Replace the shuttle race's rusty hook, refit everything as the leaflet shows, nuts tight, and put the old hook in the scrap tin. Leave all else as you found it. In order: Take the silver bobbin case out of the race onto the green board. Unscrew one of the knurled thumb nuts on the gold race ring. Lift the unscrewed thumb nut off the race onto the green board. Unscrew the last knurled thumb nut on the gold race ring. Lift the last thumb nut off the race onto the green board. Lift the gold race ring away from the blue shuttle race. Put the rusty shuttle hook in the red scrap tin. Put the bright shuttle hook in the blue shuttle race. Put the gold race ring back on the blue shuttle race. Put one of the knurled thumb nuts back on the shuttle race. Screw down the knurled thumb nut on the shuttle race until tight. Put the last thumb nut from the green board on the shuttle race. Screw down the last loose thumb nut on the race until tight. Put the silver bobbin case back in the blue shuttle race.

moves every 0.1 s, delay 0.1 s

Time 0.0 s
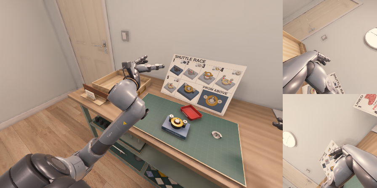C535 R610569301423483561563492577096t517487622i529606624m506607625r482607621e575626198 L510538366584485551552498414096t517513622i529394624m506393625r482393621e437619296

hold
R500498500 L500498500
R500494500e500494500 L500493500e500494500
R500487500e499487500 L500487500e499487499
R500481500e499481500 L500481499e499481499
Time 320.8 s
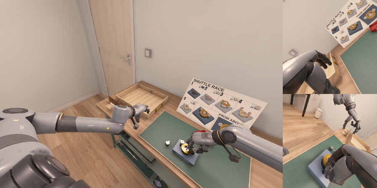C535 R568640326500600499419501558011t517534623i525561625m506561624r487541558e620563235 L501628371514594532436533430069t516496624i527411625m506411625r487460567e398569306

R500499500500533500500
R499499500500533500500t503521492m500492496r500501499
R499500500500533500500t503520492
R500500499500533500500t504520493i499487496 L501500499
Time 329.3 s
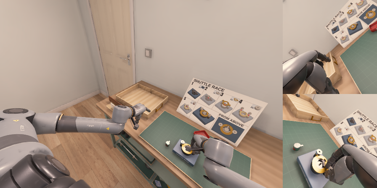C535 R568640326500600501528500596009t516534623i524555624m506564625r486542556e618580230 L501628371514594532436533430070t517513622i529395624m506456576r487460567e398569306

Rt500499500i500501500m500501500 Lt500489502i499512501
R504501499499499499500m500501500 Lt500489501i499513499
Rt500498500i500502501m500501500 L502498499t500490498i499511495
R505496499t500498500i500503501m500502500 L505494497500501499500t500490493i499511488
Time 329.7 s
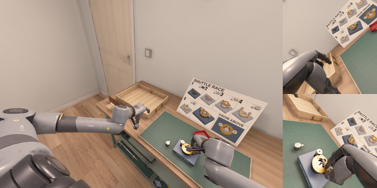C535 R568640326500600500526500596012t516533623i524556624m506566625r486542556e618580230 L501628371514594532436533430048t517499624i527412624m506456575r487460567e398569306

R505490499500500500500t500498500i500503500 L509489493499501498500t500489487i499511485
R506483497505500497500t500492500i501512500m500506499r500499503 L519490484499502498500t500489486i499510489
R505480493510500495500t500487500i502518499m500511499r500498506 L529494476499503499500t500490490i499509495
R513481486512500495500t500482500i502521500m500515499r500497507 L536499470498503500500t500491495i500503499e516521512
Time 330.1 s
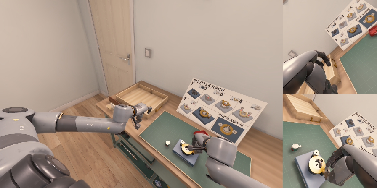C535 R569634326503600505527494596023t516528623i525564624m506570625r487542558e619578227 L507625366517594530435534432029t517486611i527424609m506456575r487460567e400572307

R525484480511500495500t500482501i502518501m500516500r500499506 L540502467497503501500t500497498i499503500e522525515
R535487473509500496500m500509500r500500505 L542506466495503502500i500501500e528528517
R541488469509501496500 L542510465493503505500t501497499i500505498m500500499r500500499
R543490467508501496500e503468445 L540514467491504507500t501500500i500501500m500500501r500501500
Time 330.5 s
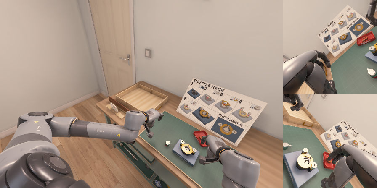C535 R581627317510597521526477594061t516509624i527586625m506586625r487540565e624571207 L524627353516596524432528433022t517481607i526428609m506456575r487460567e412583315

R543491467506501496500e498463450 L538519471490504508500t501498500i500503499m500500499r500501500
R543494468504501497500e494461455 L528525479489503508500t500499501i500498501m500500501r500500501
R543496468502501498500 L516529488489502508500
R544498468500501498500 L507528496491502506500
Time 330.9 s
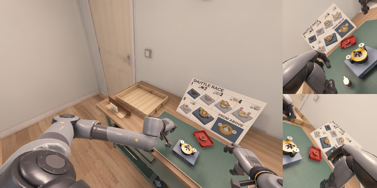C535 R603624302516594530526467591062t516507624i527586625m506586625r487540566e621554187 L538638341504600507426507433019t518478608i526429609m506456575r487460567e426591320

R543499469498501498500 L502522500493502504500
R538501473498501498500 L500513500
R533503477498501498500
R523507484498501497500
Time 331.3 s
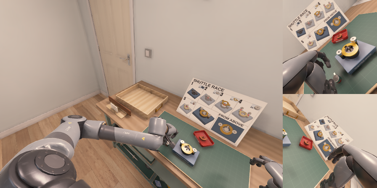C535 R618624292519594528526468591062t516507624i527586625m506586625r487540566e616541179 L538644341500600500425500434019t518478608i526429609m506456575r487460567e429592321

R513511491497501497500
R505509496498501498500
hold
R500500500
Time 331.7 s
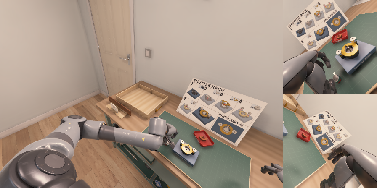C535 R623627288522594525527469591062t516507624i527586625m506586625r487540566e616541179 L538644341500600500425500434019t518478608i526429609m506456575r487460567e429592321

hold
R500500500 L500501500
L500509501500502500500
L499517501499503501500
L499519500499503501500
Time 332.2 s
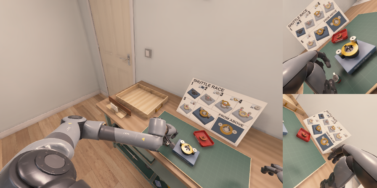C535 R623627288522594525527469591062t516507624i527586625m506586625r487540566e616542179 L538647341500600500424500436019t518478608i526429609m506456575r487460567e429593320

L500516500
L500510500
hold
hold
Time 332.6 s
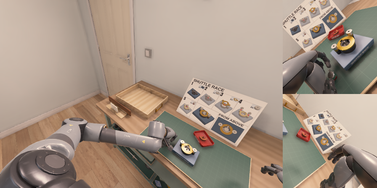C535 R623627288522594525527469591062t516507624i527586625m506586625r487540566e616542179 L538652341499600500422499437019t518478608i526429609m506456575r487460567e429595319

Lt500498500i500502500
Lt500495500i500505500
hold
Li500505500
Li500505500
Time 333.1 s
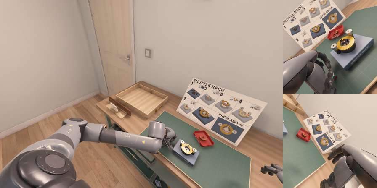C535 R623627288522594525527469591062t516507624i527586625m506586625r487540566e616542179 L538652341499600500422499437013t518474608i526433609m506456575r487460567e429595319

Lt500499500i500505500
Lt499498500i499505500
Lt499497500i499505500
Lt500496499i500503500
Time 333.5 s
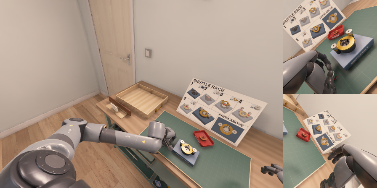C535 R623627288522594525527469591062t516507624i527586625m506586625r487540566e616542179 L538652341499600500422499437008t517472608i525439609m506456575r487460567e429595319

Lt501499499i500501499m500500499r500500499
Lt501498498i500503498m500500497r500500497
hold
Lt501496498i500504498m500500497r500500497
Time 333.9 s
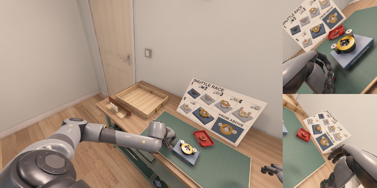C535 R623627288522594525527469591062t516507624i527586625m506586625r487540566e616542179 L538652341500600500422499437007t517472608i525439609m506456573r487460565e429595319

Lm500500497r500500497
Lm500500497r500500497
Li500505498m500500497r500500497
L500497500
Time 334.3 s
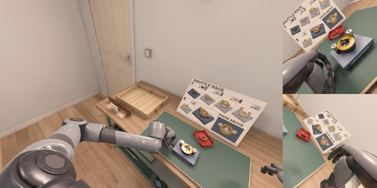C535 R623627288522594525527469591062t516507624i527586625m506586625r487540566e616542179 L538652341500600500422499437007t517472608i525439609m506456570r487460562e429595319

L500493500m500500497r500499498
L500490500
L500490500
L500488500t500497499m500499498r500499498
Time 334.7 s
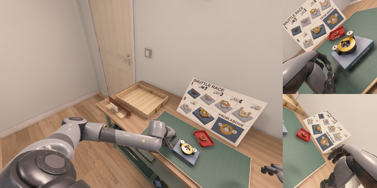C535 R623627288522594525527469591062t516507624i527586625m506586625r487540566e616542179 L538649341500600500422499437007t517471608i525439609m506456567r487459559e429594320

L500486500e499492505
L500490500e499493504
L500496500
hold
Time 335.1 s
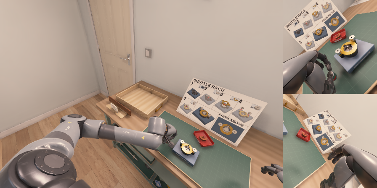C535 R623627288522594525527469591062t516507624i527586625m506586625r487540566e616541179 L538645341499600500422499437008t517472608i525439609m506455565r487458558e429591321

hold
L500490499501499498500
L500480499503499496500
L502473498504498495500
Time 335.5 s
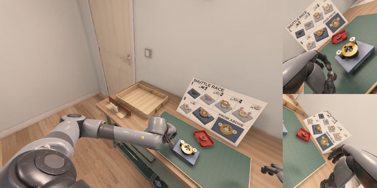C535 R623627288522594525527469591062t516507624i527586625m506586625r487540566e616541178 L538641341502600502423503436008t517472608i525439609m506455565r487458558e427591321

L508471494505498493500
L522476488506497492500
L534485482506497492500
L541495480501497496500e539517503
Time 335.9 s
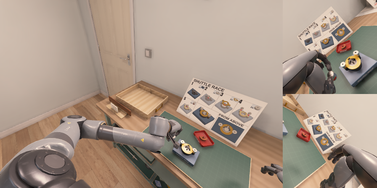C535 R623627288522594525527469591062t516507624i527586625m506586625r487540566e617542179 L547631337513599510427516434008t517472608i525440609m506455565r487458558e432595321

L540502481495498501500
L533509485491498505500
L524514490490498507500
L512515495492499507500
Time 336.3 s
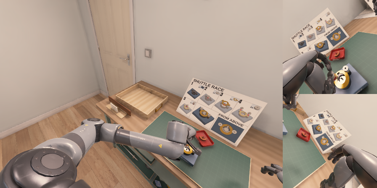C535 R623628288522594525527469591062t516507624i527586625m506586625r487540566e616542179 L562635330506600498428503430008t517472608i525440609m506455565r487458558e450599322

L504514499494499505500
L500509500496499502500
hold
hold
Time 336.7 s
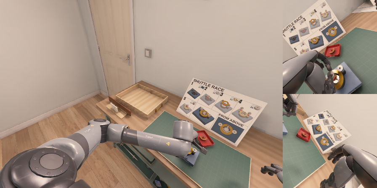C535 R623627288522594525527469591062t516507624i527586625m506586625r487540566e616542179 L562638329503600493429497430008t517472608i525440609m506455565r487458558e453599322

hold
L499502500500501500500
L498504501499502500500
L499505501
L500505500
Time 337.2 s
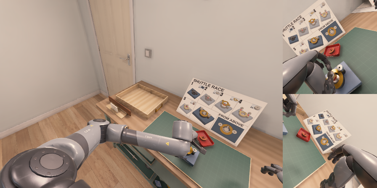C535 R623627288522594525527469591062t516507624i527586625m506586625r487540566e616542179 L562640330503600492428497431008t517472608i525440609m506455565r487458558e452599322

L500505500
L500505500
L500505500
L499505500t502496499
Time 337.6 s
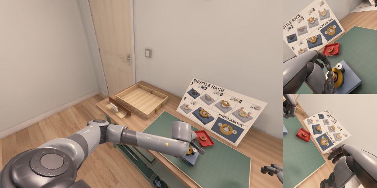C535 R623627288522594525527469591062t516507624i527586625m506586625r487540566e616542179 L562642330503600492428497431008t517472608i525440609m506455565r487458558e452600321

L500504500
L500504500
L500505500
L500505500
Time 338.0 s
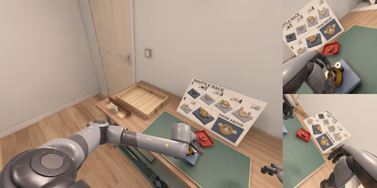C535 R623627288522594525527469591062t516507624i527586625m506586625r487540566e616542179 L562644330503600492428497431008t518472608i525440609m506455565r487458558e452601321

hold
hold
hold
L499501500500499500500t501498499i500502499
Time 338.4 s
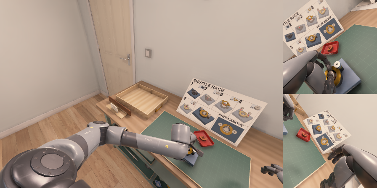C535 R623627288522594525527469591062t516507624i527586625m506586625r487540566e616542179 L562645330503600492428497431008t518472608i525440609m506455565r487458558e452601321

L499501500500498500500t499500500i500501500
Lt500501500i500499500
L500500500t500502500i500498500
L500495500t500503500i500497500
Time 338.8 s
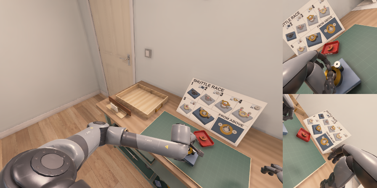C535 R623627288522594525527469591062t516507624i527586625m506586625r487540566e616542179 L562645330503600492429497430009t518473608i525439609m506455565r487458558e452601321

L500487500t500504500i500496500
L500476500t500507501i501491500m500501504r500501504e502490508
L500471500t500504500m500500506r500501505
L501479500t500502499m500500506r500501505
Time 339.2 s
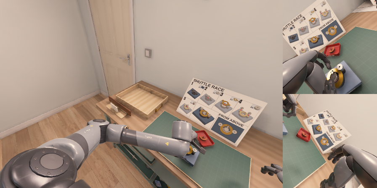C535 R623627288522594525527469591062t516507624i527586625m506586625r487540566e616541179 L562636330503600493429497430019t518479609i526431609m506456568r487459561e452598323

Lm500500505r500501505
L500499500m500501504r500501504
hold
L499499500501500500500t499502500i500497500
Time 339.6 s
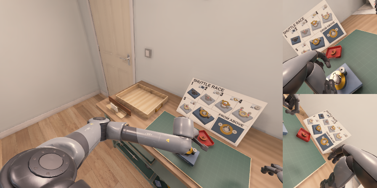C535 R623627288522594525527469591062t516507624i527586625m506586625r487540566e616541179 L562634329503600492429497430020t518479607i526429609m506456574r487460566e453598323

L497494501507500497500t500508502i501491502m500500501r500500501
L494489502512499493500t500513510i501486510
L485488507512499493500t500511509i501489509
L475490514510499494500
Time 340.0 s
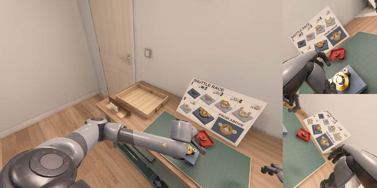C535 R623627288522594525527469591062t516507624i527586625m506586625r487540566e616541179 L559630331510599506430511429038t517490615i527416618m506456575r487460567e447598323

L467491521508499495500
L462493525507499495500e454486495
L459492527507499495500
L458492528507499496500
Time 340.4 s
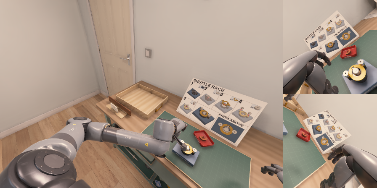C535 R623627288522594525527469591062t516507624i527586625m506586625r487540566e616542178 L541626343518597519433526431040t517492617i527415619m506456575r487460567e428593320

L458493528507499497500
L459495528506499497500
L459496529504498498500e464471487
L458498529503498500500e467466488
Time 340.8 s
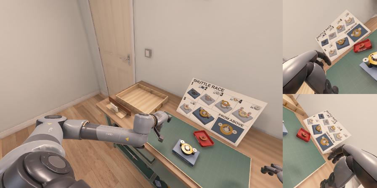C535 R623627288522594525527469591062t516507624i527586625m506586625r487540566e617542179 L524624356521594527435534432040t517492617i527415619m506456575r487460567e410583314

L458499529502498501500
L458500529502498502500
L459500529
L461501528501499502500
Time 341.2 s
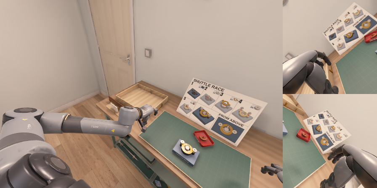C535 R623627288522594525527469591062t516507624i527586625m506586625r487540566e616541179 L506624368518594530436534431040t517492617i527415619m506456575r487460567e399569308

L466502524501498502500
L472504520502498502500
L482508513502499503500
L490511507502499504500
